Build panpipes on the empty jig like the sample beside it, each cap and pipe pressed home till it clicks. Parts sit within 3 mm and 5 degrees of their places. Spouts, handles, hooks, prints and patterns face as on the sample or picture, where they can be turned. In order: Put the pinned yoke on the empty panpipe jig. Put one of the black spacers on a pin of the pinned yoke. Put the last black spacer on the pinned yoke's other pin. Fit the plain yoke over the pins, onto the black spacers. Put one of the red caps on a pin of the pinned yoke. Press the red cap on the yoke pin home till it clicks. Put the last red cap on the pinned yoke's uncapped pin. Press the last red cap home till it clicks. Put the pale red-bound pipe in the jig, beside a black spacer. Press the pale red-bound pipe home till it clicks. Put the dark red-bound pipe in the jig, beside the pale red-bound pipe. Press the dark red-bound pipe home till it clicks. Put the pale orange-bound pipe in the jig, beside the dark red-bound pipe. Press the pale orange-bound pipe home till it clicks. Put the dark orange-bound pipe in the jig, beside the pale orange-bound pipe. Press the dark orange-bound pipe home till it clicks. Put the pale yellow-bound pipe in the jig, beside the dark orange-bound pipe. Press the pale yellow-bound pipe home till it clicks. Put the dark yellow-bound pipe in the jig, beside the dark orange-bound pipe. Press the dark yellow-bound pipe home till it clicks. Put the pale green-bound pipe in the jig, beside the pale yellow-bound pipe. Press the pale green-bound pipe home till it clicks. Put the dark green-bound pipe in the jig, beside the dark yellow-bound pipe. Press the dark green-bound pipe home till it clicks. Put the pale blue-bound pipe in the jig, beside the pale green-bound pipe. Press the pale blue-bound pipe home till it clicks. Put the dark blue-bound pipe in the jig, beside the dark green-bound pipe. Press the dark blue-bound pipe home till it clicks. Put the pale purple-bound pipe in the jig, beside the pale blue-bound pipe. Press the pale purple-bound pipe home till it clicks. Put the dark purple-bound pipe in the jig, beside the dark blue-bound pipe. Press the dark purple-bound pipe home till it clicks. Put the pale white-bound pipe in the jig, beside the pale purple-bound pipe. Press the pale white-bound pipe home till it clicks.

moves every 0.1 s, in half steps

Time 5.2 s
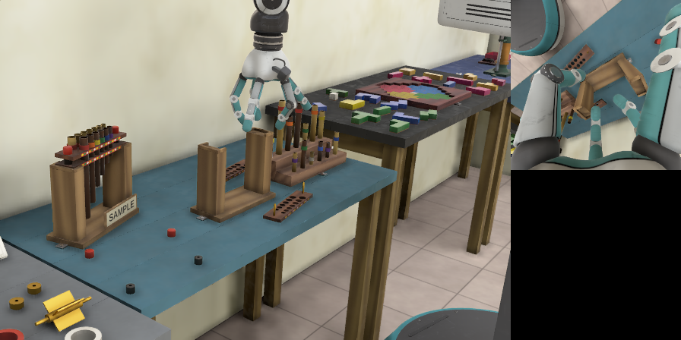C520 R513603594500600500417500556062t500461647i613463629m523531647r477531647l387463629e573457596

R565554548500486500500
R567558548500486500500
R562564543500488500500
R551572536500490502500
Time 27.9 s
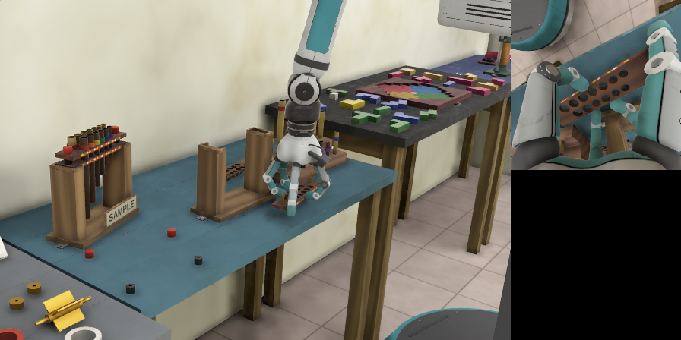C520 R532649605500600500411500545045t500469633i601467639m518525633r482525633l394465635e563489604

Ri501500499l499500499
hold
hold
R502474500t500501499r500499499
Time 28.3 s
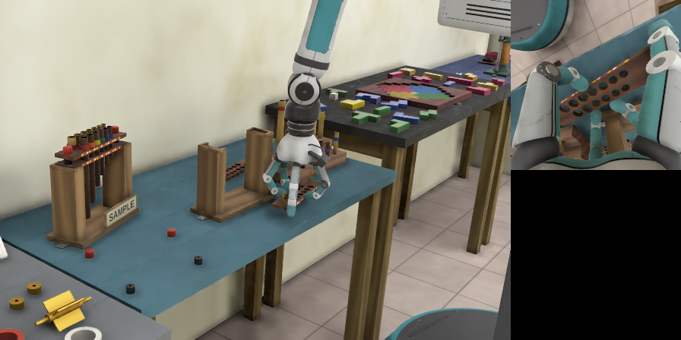C520 R532648605500600500411500545045t500469633i601467638m518525633r482525633l396466637e563489604

R502448500
R500420500
R502402500500496500500
R496394499500484500500
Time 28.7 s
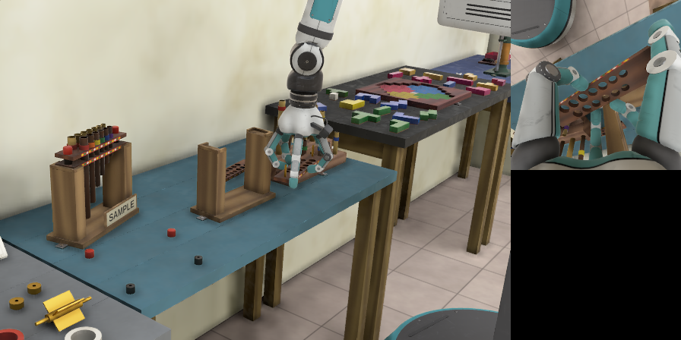C520 R532630605499600500410500543046t500469632i601467638m518525633r482525632l396466637e566474604

R492400500500472500500
R485420501500456500500
R480442499500444498500
R478462499500440498500
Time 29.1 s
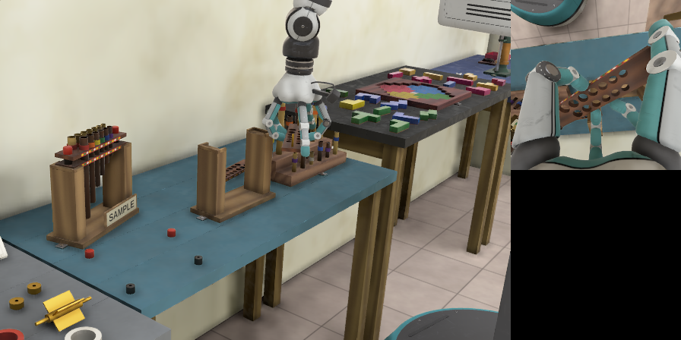C520 R528615605500600500401500514046t500469632i601467638m518525633r482525632l396466637e572460604

R477476501500440500500
R477484501500440500500
R479486501500440500500
R480486499500442500500
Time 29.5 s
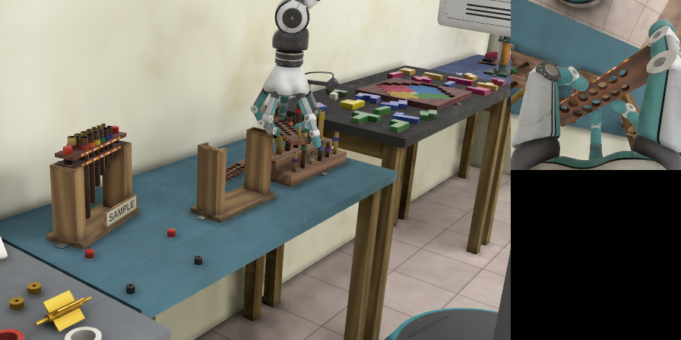C520 R522611605500600500407500463046t500469632i601467638m518525633r482525632l396466637e572459604

R480486499502442500500
R477486501502440502500
R477486501500440502500
R479486501500440500500
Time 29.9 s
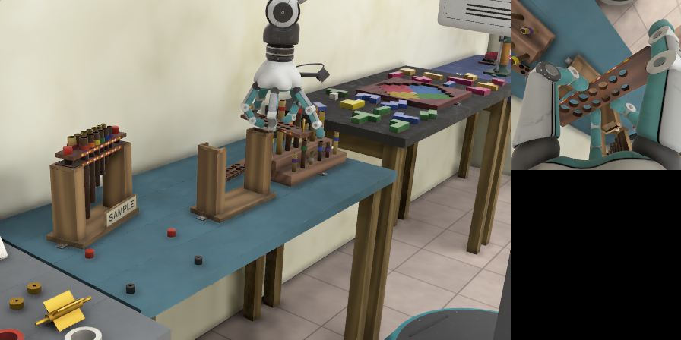C520 R517609605499600500433500426046t500469632i601467638m518525633r482525632l396466637e572459603

R480486499500440500500
R480486499500440500500
R477486501500440500500
R479488501500440500500
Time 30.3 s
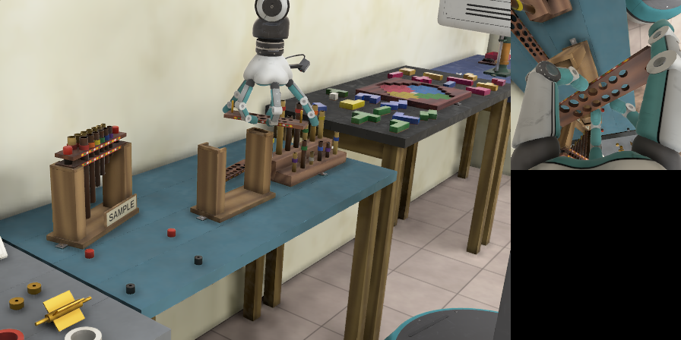C520 R512606605500600500474500404046t500469632i601467638m518525633r482525632l396466637e572460603

R480488499500440500500
R480486499502440500500
R479486501502440502500
R477486501500440502500
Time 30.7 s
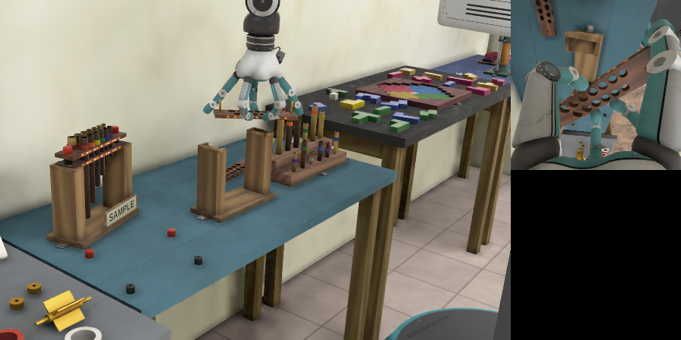C520 R507604605500600500514500401046t500469632i601467638m518525633r482525632l396466637e571461603

R479486501500440500500
R478492499500440500500
R480502499500440500500
R479520501500440500500
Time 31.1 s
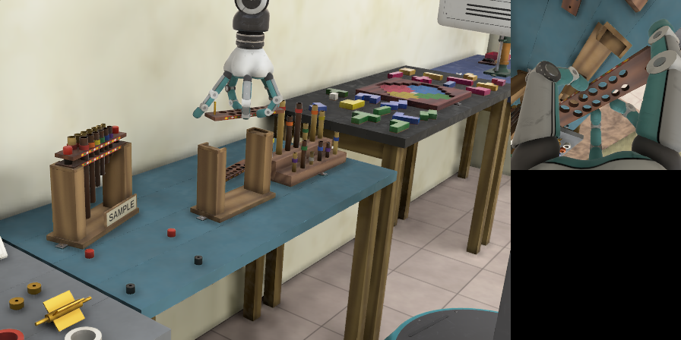C520 R501604605500600500562500421046t500469632i601467638m518525633r482525632l396466637e570464603

R481536502500444500500
R488544499500462502500
R494544499500482502500
R500526500502494502500
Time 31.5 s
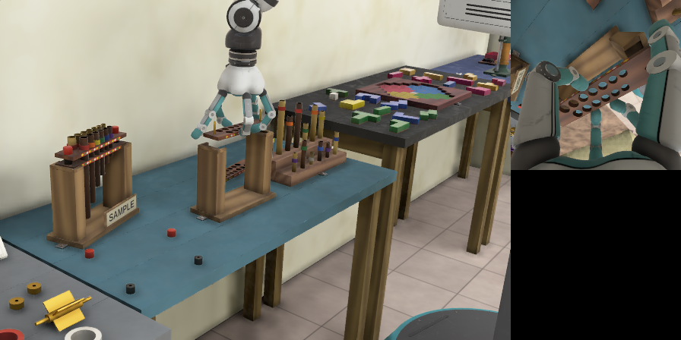C520 R498614606500600500579500438046t500469632i601467638m518525633r482525632l396466637e566473604

R502506500
R502496500500500500500
hold
hold
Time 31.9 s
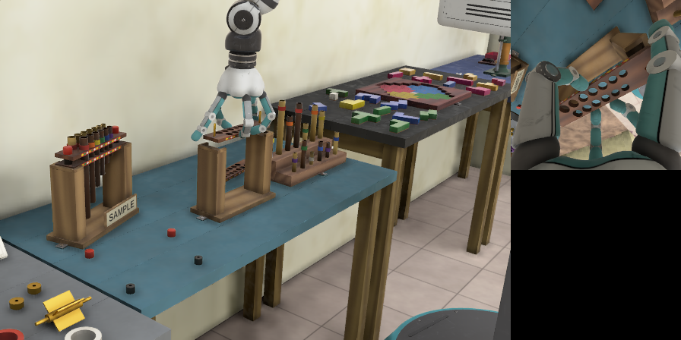C520 R498614606500600500579500439046t500469632i601467638m518525633r482525632l396466637e566474604

R502498500503500503500
R502500500509500506500
R502502500514500509500
R503504503514500511500
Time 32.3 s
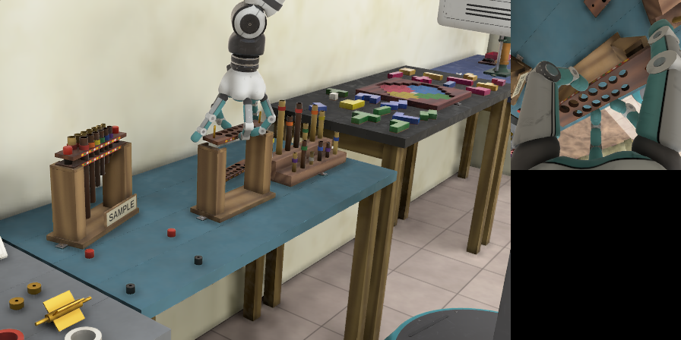C520 R498615606495600508579509439046t500469632i601467638m518525633r482525632l396466637e566473602

R503504503508498508500
R502504500505498503500
R500504498
R502506498
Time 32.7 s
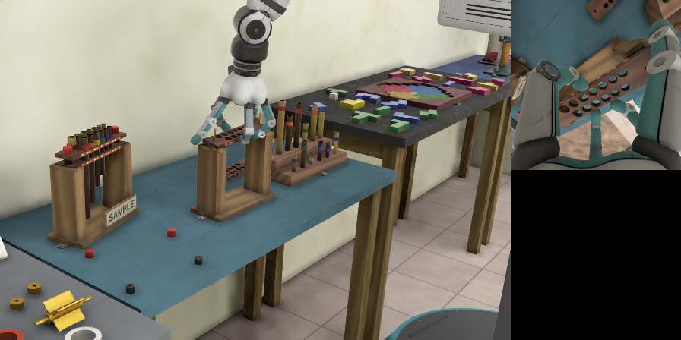C520 R498616606492599511579513440046t500469632i601467638m518525633r482525632l396466637e566473600

R502502498
R500500498
R503500497498500502500
R507502495495500503500
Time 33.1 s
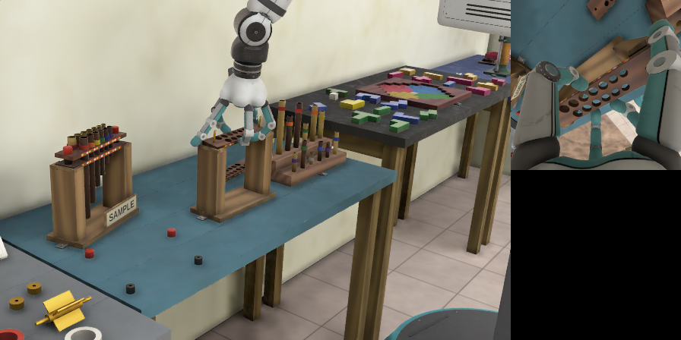C520 R498617606492599510579513440046t500469632i601467638m518525633r482525632l396466637e566474600

R507500497492500498500
R502500500490500492500
R502502500490500488500t500503499i501500500m501499500r501499500
R502502500490500488500
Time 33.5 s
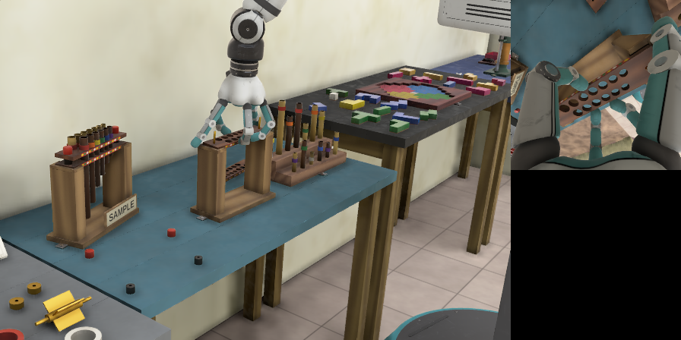C520 R498617606498600503579504439045t500469633i604467636m518524633r482525632l395466636e565476602

R502504500494500492500
R504504501
R504502501
hold
hold
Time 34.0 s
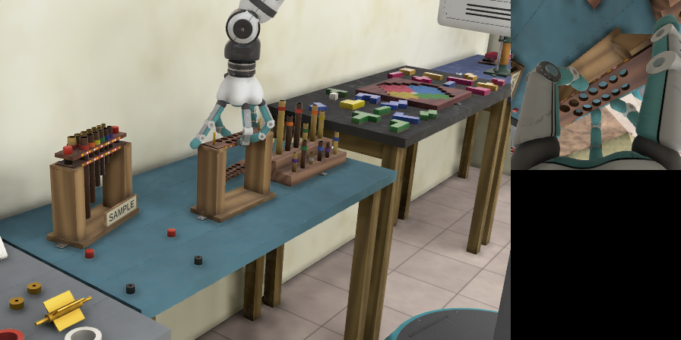C520 R498618606500600501579501439045t500469633i606466635m519525633r482525633l394466635e565478603

Rt500502499r500499499l499499499
R502498500t500501500i499500501m500499500r500499500l500499500
Rt500500501i500501500m500501500r500501500l500500501
Rt500499501i500501500m501501500
Ri499500500r499501500l501501501
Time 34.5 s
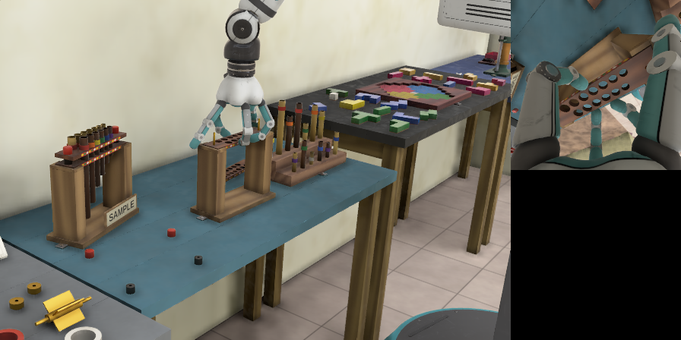C520 R498618606500600501579500439047t500468634i606467635m519525633r482526633l393466635e565478603

R504498499t500499501m501501501r499501501l497499497
Rt500496505m502503504r497503504l496499497
Rt500495505i499500501m502503504l498499498
Ri498501502l502500502
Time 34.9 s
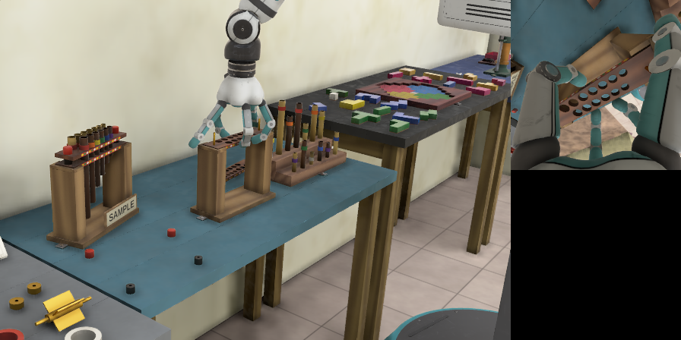C520 R498618606500600501579500439055t500464638i606466635m521528636r480528636l390465632e565478603

Rt500499501m501501501l504501503
Rt500502499i499500501l504501503
Rt500502499l502501501
Rt500501499l501501501
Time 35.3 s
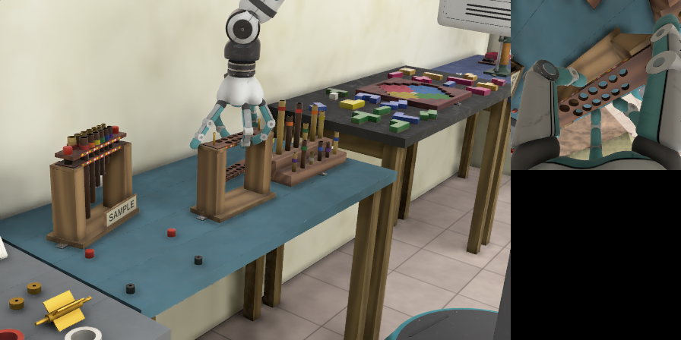C520 R498618606500600501579501439054t500465638i606466635m522529637r480528636l393466634e565478603

hold
Ri499501501
hold
Rl501500501
Rt500497502i500500499m502503502r498503502
Rt500483509i502499498m507510507r490513509
Rt500463512i504498497m521529512r479529513l498499498
Rt500453507i506497495m527539508r472538508
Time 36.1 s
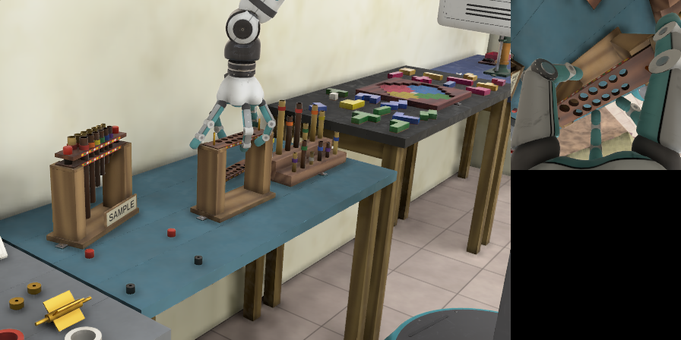C520 R498618606500600501579501439083t500449646i608465633m529539644r471540645l393466634e565478603

Ri505498496m521531503r479529502l499499499
Ri503499497r488516498l495498495
Rt500491498m506508498r494509498l496498496
hold
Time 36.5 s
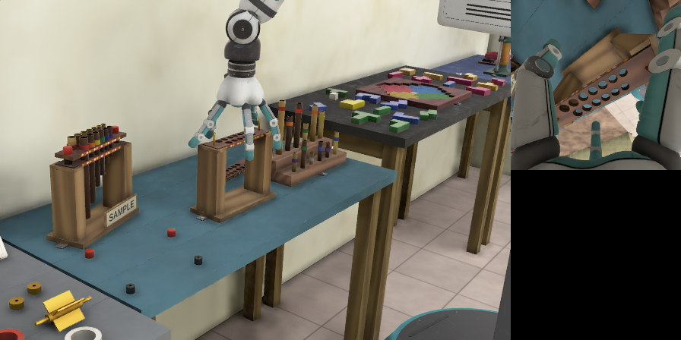C520 R498618606500600501579500439154t500414648i612464630m549569648r450569648l390464631e565478603

Rl497499497
hold
R502492500t500507500m499498500r501498500l498499498
R502476500t500511500m497495500r503495500
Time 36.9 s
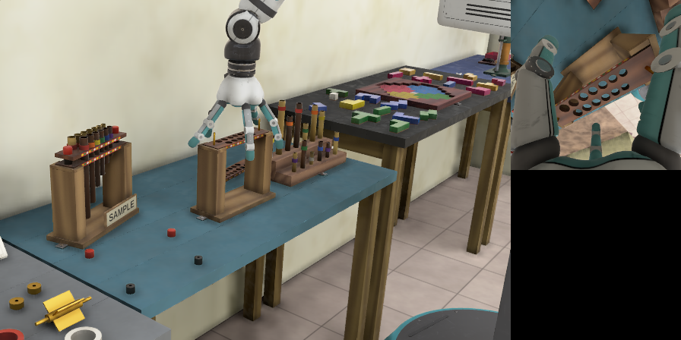C520 R498618606500600501579500439158t500411647i613463629m552572647r448573647l389464631e565478603

R502452500t500512500m495493500r505492500
R502426500t500509499m494492499r506492499
R504408501t500506499m494491499r506492499
R502400500t500505500m494491500r506492500
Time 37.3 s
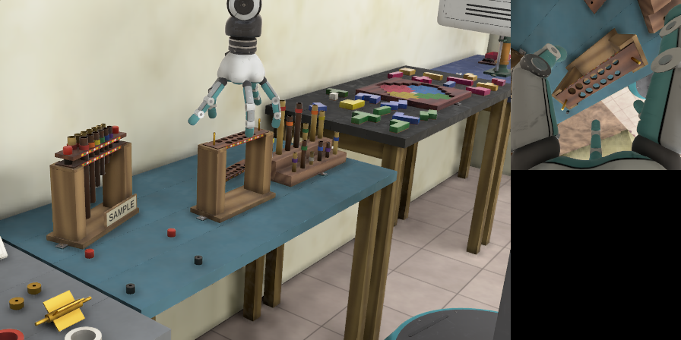C520 R498603606500600501579501439137t500425646i613463629m545562647r455563647l389464631e569466603

R502406498t500504500m494491500r506491500
R502428498t500505500m493491500r507491500
R502454500t500506500m493491500r507491500
R502478500t500507500m493491500r507491500
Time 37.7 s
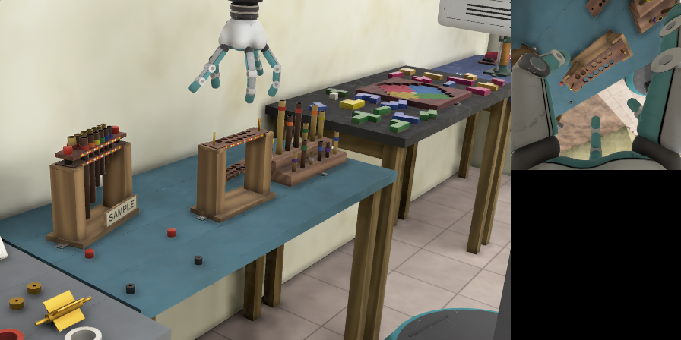C520 R498588606500600501579501439116t500431647i613463629m538552646r462553647l389464631e574456603

Rt500508500m493491500r507491500
Rt500508500m493490500r507490500
Rt500508500m493490500r507490500
Rt500508500m493490500r507490500
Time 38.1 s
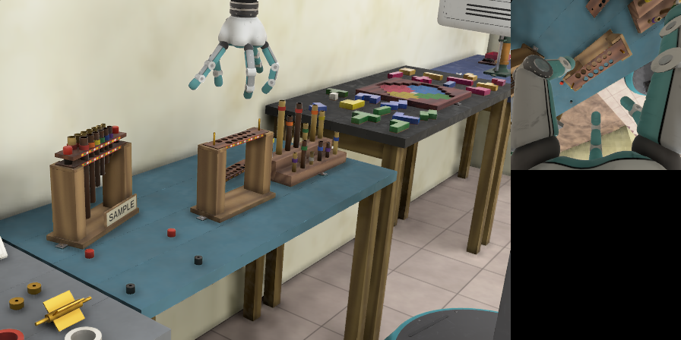C520 R498587606500600501579500439095t500439647i613463629m531542647r469543647l389464631e574456603

Rt500508500m493490500r507490500
Rt500509500m493490500r507490500 B500504500
Rt500510500m493490500r507490500 B499510500
Rt500511500m493490500r507490500 B498517500
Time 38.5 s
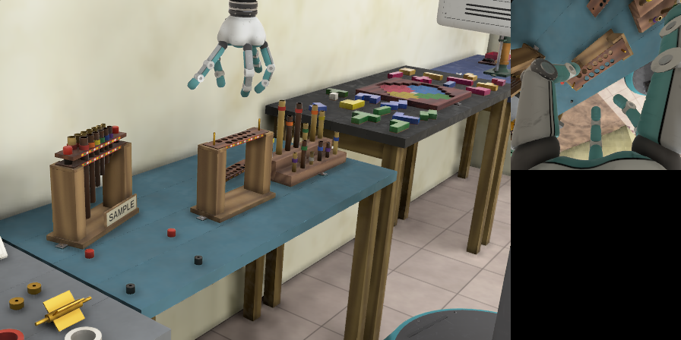C520 R498587605500600501579500439070t500449647i613463629m523531647r477532647l389464631e573456602

Rt500512500m493490500r507490500 B497523500
Rt500512500m492490500r507490500 B497530500
Rt500511500m495494500r506491500 B497535500
Rt500511500m496496500r504495500 B496540500
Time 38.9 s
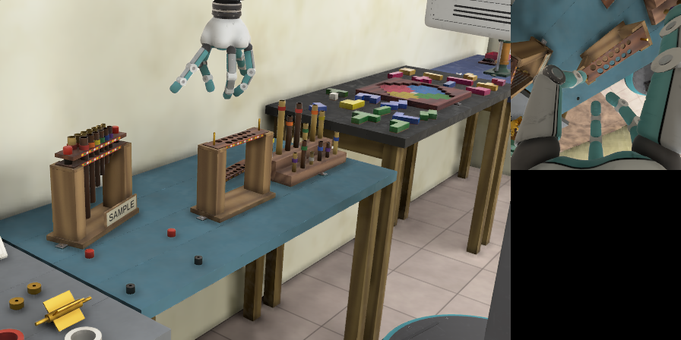C520 R488587595500600501579500439039t500465647i613463629m514519647r486520647l389464631e564456593

Rt500511500m498497500r503496500 B495544500
Rt500512500 B495548500
Rt500502498i499500501m497496498r502497498l499500499 B495551500
Rt500501500i500499500m499499500r500500499l498500498 B495553500
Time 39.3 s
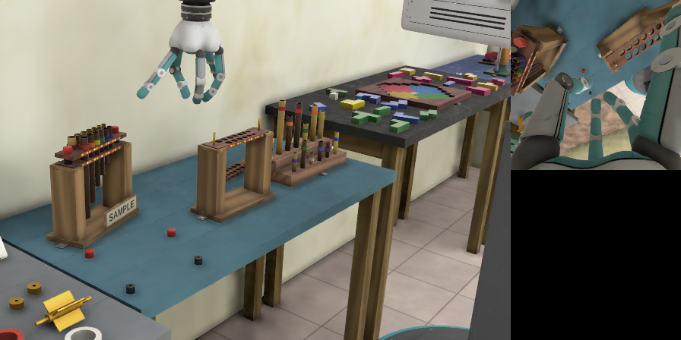C520 R473587580500600501579500439026t500478646i613463629m512516647r488516647l389464631e549456578

Rt500502500i500499500 B495553500
Rt500502500i499500501m499499500r500499500 B495553500
Rt500503499i497501503m499498499r501498500l500500499 B494552500
Rt500502500i500501500m500500499r500500501l497499497 B494550500
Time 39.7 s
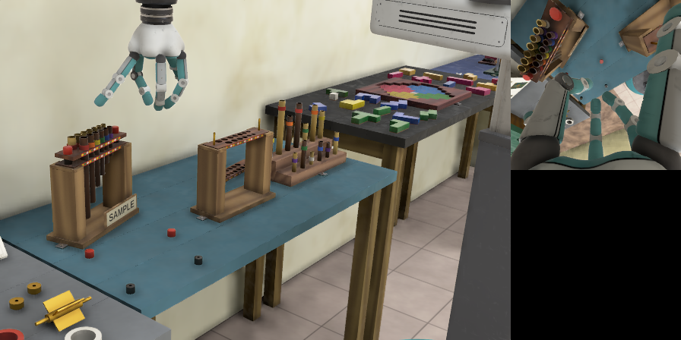C520 R457587564500600501579500439023t500478646i612463630m511515647r489515646l390465632e533456561

Rt500502499i500501500m499499499r501500499l497499497 B495548500
Ri499501501r501499499l498499498 B496544500
Rt500500501i503499497m501501501r499501500l496499496 B496540500
B497535500
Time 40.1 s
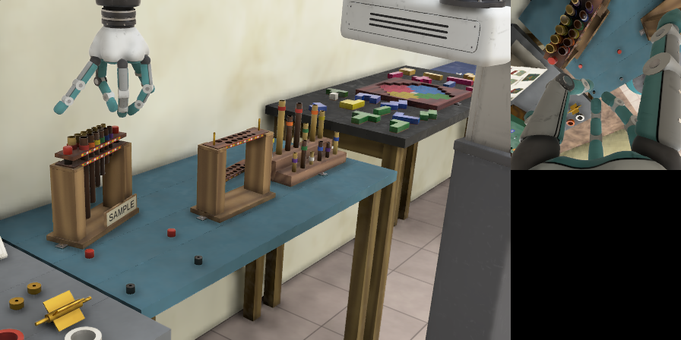C520 R443587549500600501579500439021t500480645i609465633m510514646r490515646l391465633e519456547

Ri504499496l497499498 B497529500
B498523500
Ri503499497l496498496 B498516500
Rl498499498 B499509500
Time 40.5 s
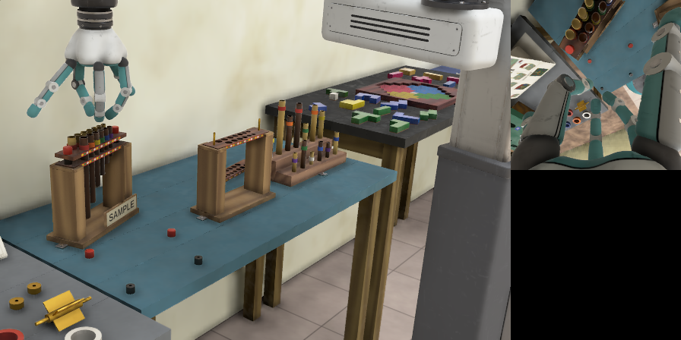C520 R435587542500600501579500439024t500480647i610464632m511516647r488516646l389464631e512456539

hold
hold
hold
hold
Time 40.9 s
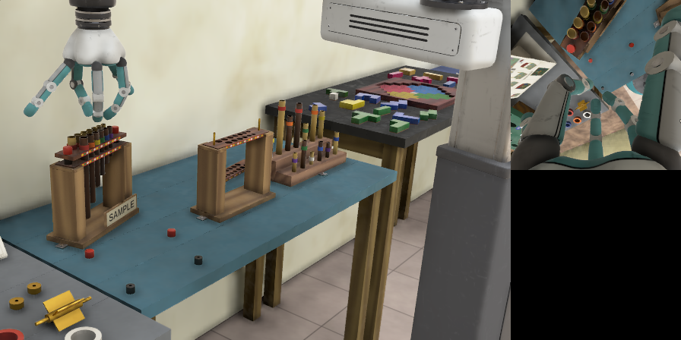C520 R435587541500600501579500439024t500480647i611464631m511516647r488516646l388463630e511456538

hold
hold
hold
R508502500500512500500
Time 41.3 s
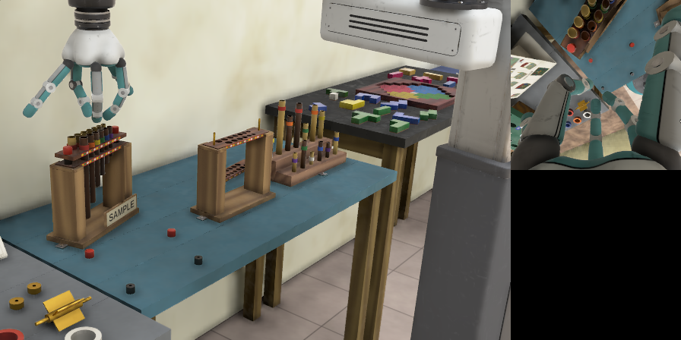C520 R435587541500600501579500439024t500480647i612464630m511516647r488516646l388463630e511456538

R517508498500526500500
R526516496500540500500
R530520494500552502500
R534524495500558502500
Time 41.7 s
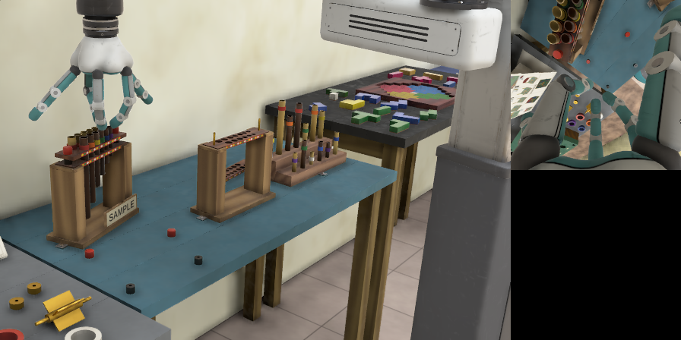C520 R439591540500600501559501419024t500480647i612464630m511516647r488516646l388463630e511455538

R534524495500560500500
R534524493500560500500
R534524493500560500500
R534522495500560500500
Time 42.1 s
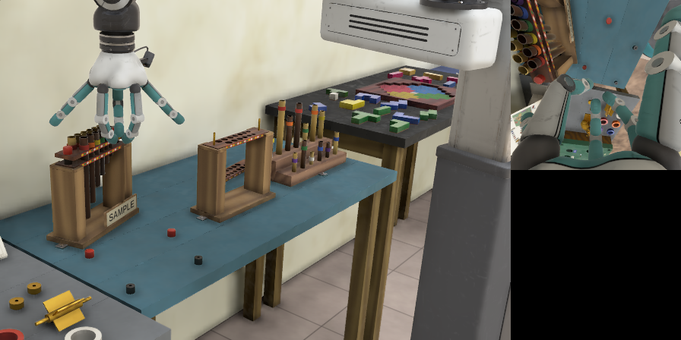C520 R446597539501600501516501401024t500480647i612464630m511516647r488516646l388463630e511455538

R534522495500560500500
R534524495500560500500
R534524495500560500500
R534526495500560502500
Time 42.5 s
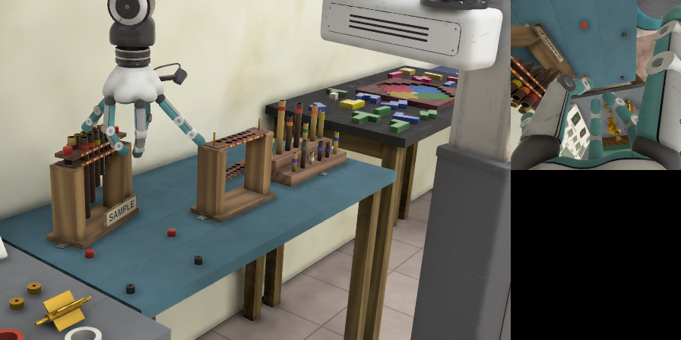C520 R453602538501600500470501404024t500480647i612464630m511516647r488516646l388463630e511456537

R536530494500560502500
R534534493500560500500
R534538495500560500500
R534540495500560500500
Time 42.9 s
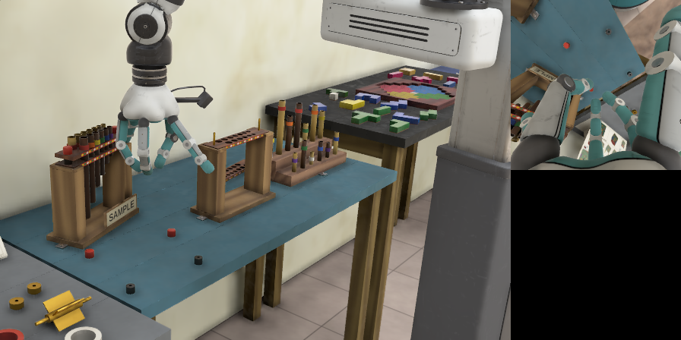C520 R460610537500600500431500428024t500480647i612464630m511516647r488516646l388463630e510458537

R534542495500560500500
R534542495500560500500
R534540493500560502500
R534540493500560502500
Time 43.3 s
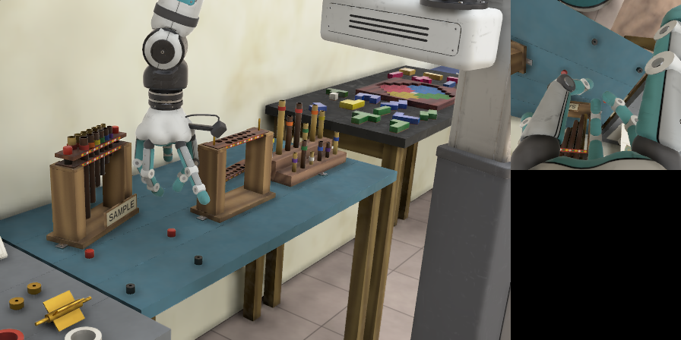C520 R467620536500600500406500466024t500480647i612464630m511516647r488516646l388463630e507463536

R534540495500560500500
R534540495500560500500
R534540495500560500500
R534540495500560502500
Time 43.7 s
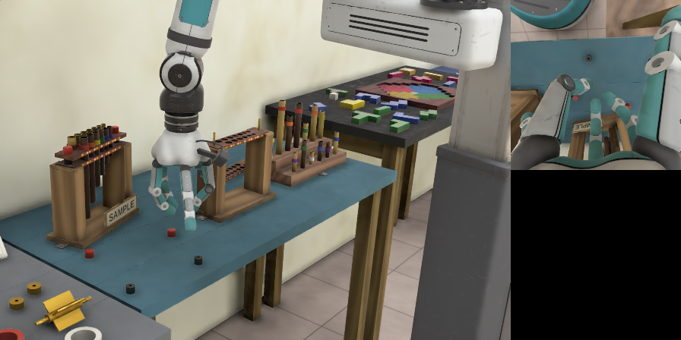C520 R475630535500600500401500512024t500480647i612464630m511516647r488516646l388463630e504469535

R534542495500560502500
R534546495500558500500
R530550494500554500500
R521550497500538500500
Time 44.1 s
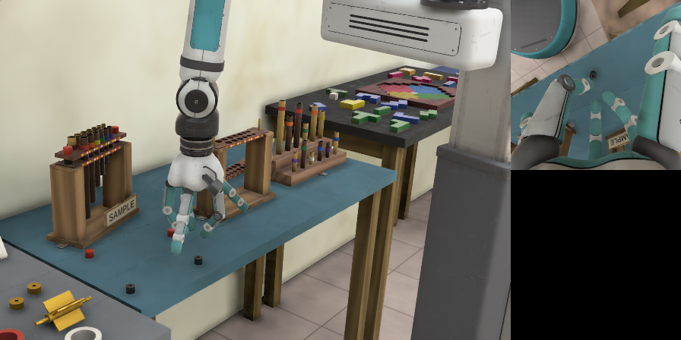C520 R481640534500600500416500554024t500480647i612464630m511516647r488516646l388463630e502478534

R513544499500518500500
R506526499500506500500
hold
hold
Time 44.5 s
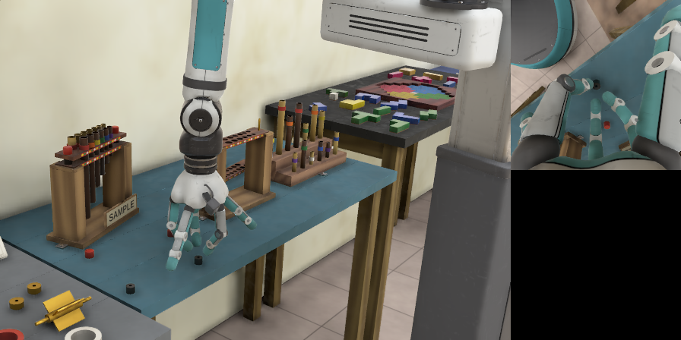C520 R483647534500600500420500561024t500480647i612464630m511516647r488516646l388463630e500484534

hold
R502510498
R503524497
R503526497
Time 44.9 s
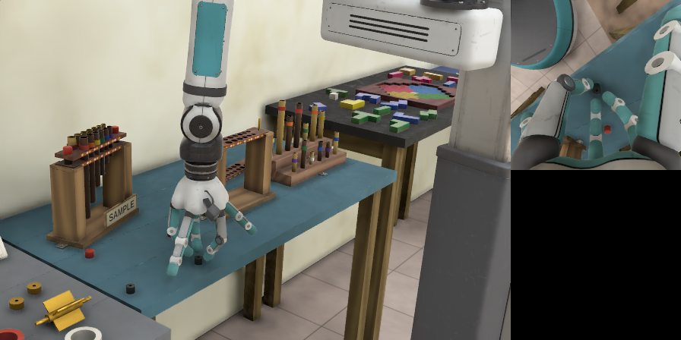C520 R483650533501600500420500561024t500480647i612464630m511516647r488516646l388463630e500486534

R500522498t500502500i501499499m499499500r501499500
R502514500t500506500m497496500r503497500
R502504500
Rt500506500i501500499m497496500r503496500
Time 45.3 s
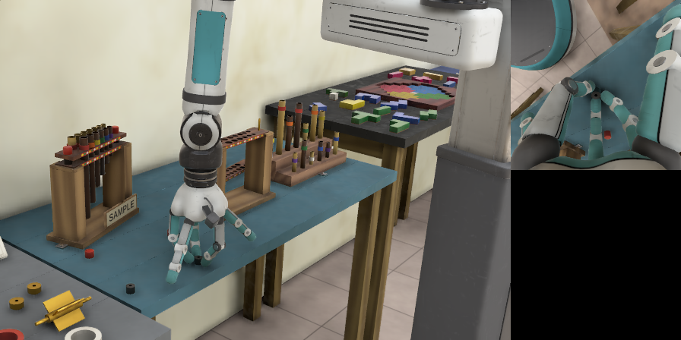C520 R483653533500600500420500560016t500485647i612463630m509513647r490514646l388463630e499490534

Rt500506500m497495500r503496500
Rt500503500m497496500r503496500
Rt500503498m498498498r501498499
Rt500507495i500501500m496495496r503495496l502501502
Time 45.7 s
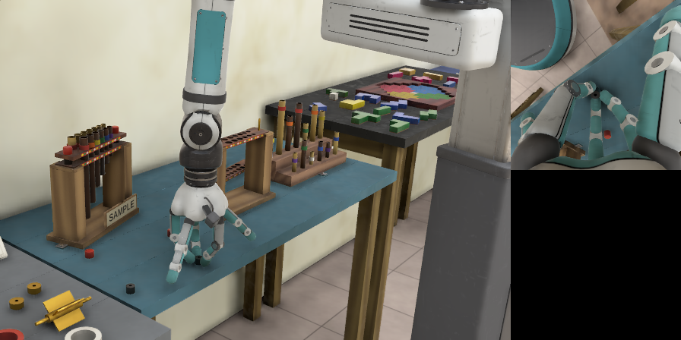C520 R483653533500600500420500560012t500486648i611464631m508511648r491512648l388463630e499489534

Rt500511493i497501503m495493494r505493494l506502505
R502496500t500512493i494502505m494492494r506492494
R502480502i493502505l506502505
R505460507i494502505l506502505
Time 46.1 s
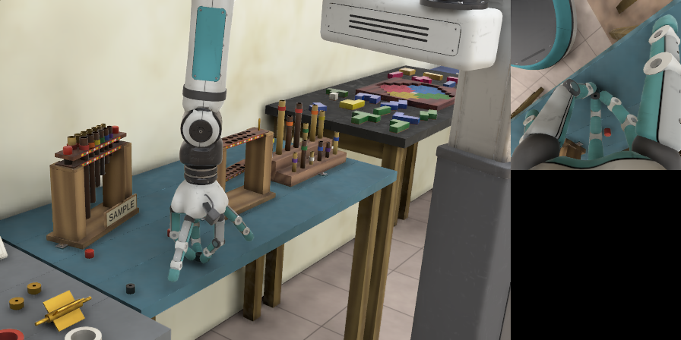C520 R483650534500600500420500560011t500487646i604467637m507511646r491511646l394466635e500488534

R510442527i494502504r506493495l506502505
R517432551i494502504l506502504
R521430568i496501503l506502504
R526432576i495501503l505502503
